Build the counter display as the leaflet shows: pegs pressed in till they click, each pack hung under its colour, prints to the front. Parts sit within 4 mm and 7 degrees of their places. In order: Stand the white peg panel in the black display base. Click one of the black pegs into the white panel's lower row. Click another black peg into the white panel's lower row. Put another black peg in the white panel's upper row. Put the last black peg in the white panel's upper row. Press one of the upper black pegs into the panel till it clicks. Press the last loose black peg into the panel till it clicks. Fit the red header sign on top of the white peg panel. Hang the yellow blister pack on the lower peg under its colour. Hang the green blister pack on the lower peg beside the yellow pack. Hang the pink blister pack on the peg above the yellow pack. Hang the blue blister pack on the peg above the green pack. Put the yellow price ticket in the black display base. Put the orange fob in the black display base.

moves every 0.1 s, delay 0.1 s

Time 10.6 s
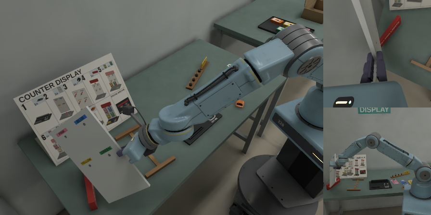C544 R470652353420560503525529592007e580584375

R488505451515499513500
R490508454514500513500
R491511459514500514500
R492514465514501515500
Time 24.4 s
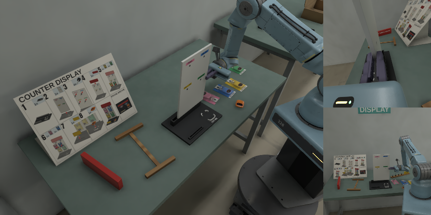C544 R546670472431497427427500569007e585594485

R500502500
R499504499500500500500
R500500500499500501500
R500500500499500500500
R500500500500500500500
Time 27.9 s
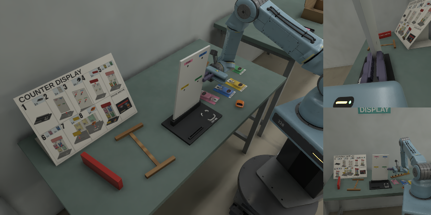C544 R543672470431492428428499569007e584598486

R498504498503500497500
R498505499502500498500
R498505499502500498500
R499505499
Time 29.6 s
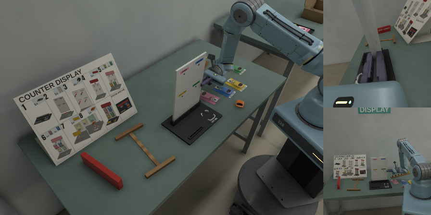C544 R542677469431498428428499569007e581600484

R498500500
R498500499501500499500
hold
hold
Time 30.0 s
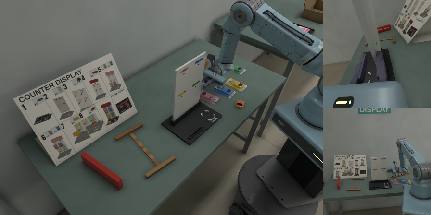C544 R541677468431500428428499569022e580599483

hold
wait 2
R507500507
R513500513
R515501517503501496500
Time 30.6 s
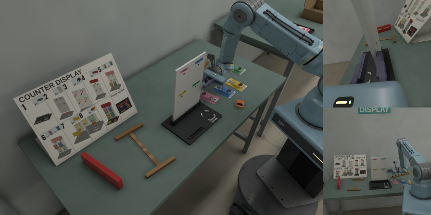C544 R543677470431500428428499569022e582599485

R513502516507501491500
R512503517510502488500
R510504519511503487500
R508504521511503486500
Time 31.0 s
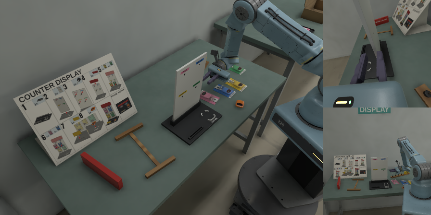C544 R548679478430517431430501571022e581594481

R508504523512503485500
R507504526512503486500
R506505529512503486500
R505506534512503485500
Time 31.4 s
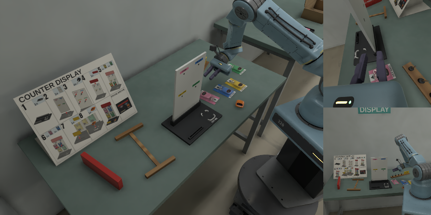C544 R552680489434544439433502574022e578591474

R504506536511502485500
R503506540511503485500
R502507542512503486503
R500508545512503486500
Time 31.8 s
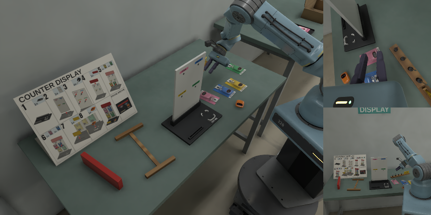C544 R553683505444567451437503577023e575593471

R498509548512503486500e490522501
R497510550512503486500
R497511549512503485500
R498514544512503485500
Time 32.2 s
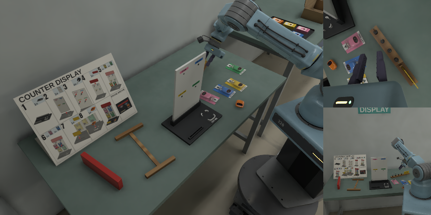C544 R552687526458584467440502580025e572603473

R499517537511503486500
R499520522507502491500
R500521510504501495500
R501514502502501498500
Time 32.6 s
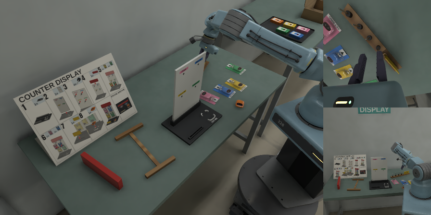C544 R551694539472594480443501582025e570614475

hold
hold
hold
hold
hold
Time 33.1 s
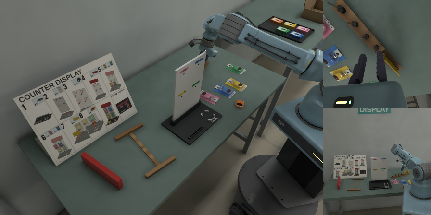C544 R551696539473594481443500582025e569615475

R499501500
R498508502499500501500
R498517503499500502500
R499526502
R500530499500500500497
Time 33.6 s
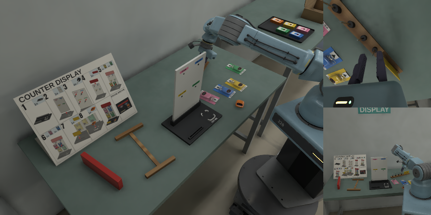C544 R550703540471594480443500582025e570619477

R501525499
R501517499
R501509498
R501503499
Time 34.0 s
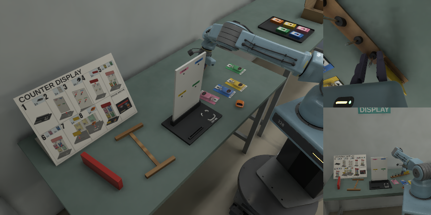C544 R551711539472594480443500582022e569625478

hold
hold
R500500500500500500478
R500500499
hold
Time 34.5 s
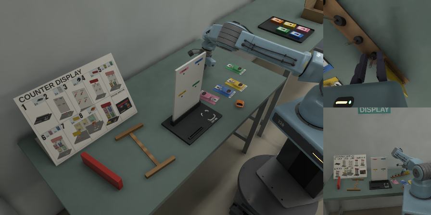C544 R551711539472594480443500582020e569624478

hold
hold
hold
hold
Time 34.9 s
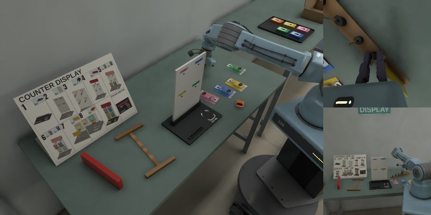C544 R551711539472594480443500582014e569624478

hold
R500491500
R501483499
R504482495505504501500e491486483
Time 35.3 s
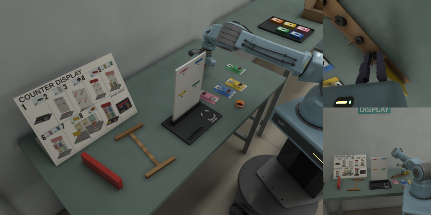C544 R551709539471594481444500583014e569622477

R508488489509509502500
R513490480512511503500
R519492473512510503500
R521493465512509503500
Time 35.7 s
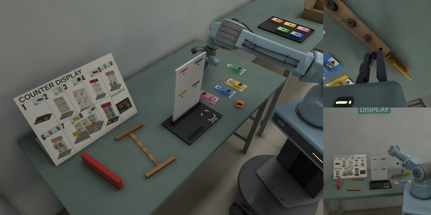C544 R556703533466594497455486588014e563614462

R522494458513508503500e484486449
R521495454513507504500e486492449
R519497451513507505500e488496447
R513498449514506505500e490500443
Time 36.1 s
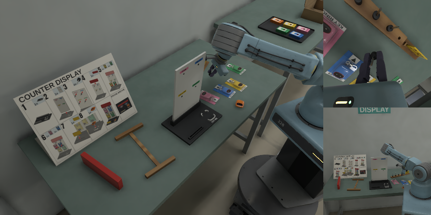C544 R565701515461590519466467588014e557610439

R506499448514505506500e492506440
R497500448514503507500
R489500451515501508500
R481498452515500510500
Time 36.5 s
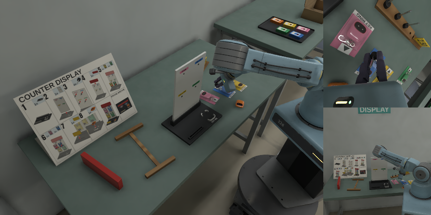C544 R567700492455580540476446581014e555614411

R475495453514499511500
R470492456514498512500
R468489458513497512500
R466485458513495513500e531516430
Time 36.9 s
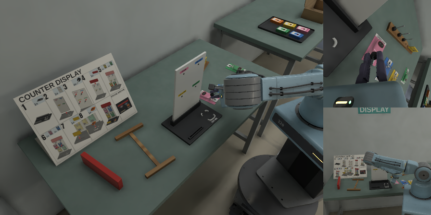C544 R556698472442561553485428567014e564622377

R468481459512495514500
R470479460512494515500e542529437
R472477462512494516500
R474475464511494516500e552549447
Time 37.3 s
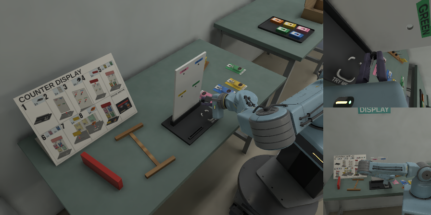C544 R543690454427538557497415553014e581632351

R478475468510493517500e545543459
R481476472509493517500e535535474
R483478480508494517500e526533485
R484481485508493517500
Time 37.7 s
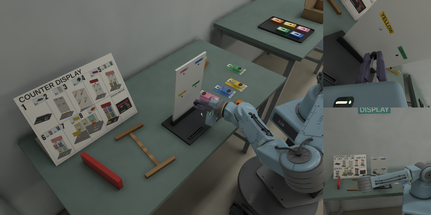C544 R534679441416511553515410542014e597649339

R485485491507493517500
R485489500505494515500
R486494508503496510500
R489498510502498505500
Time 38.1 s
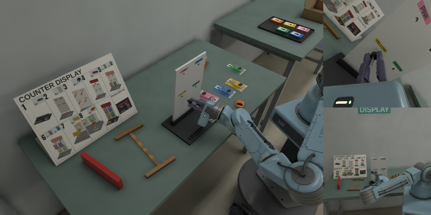C544 R528673438412486545532413537014e600665341

hold
R499500501500500501500
hold
hold
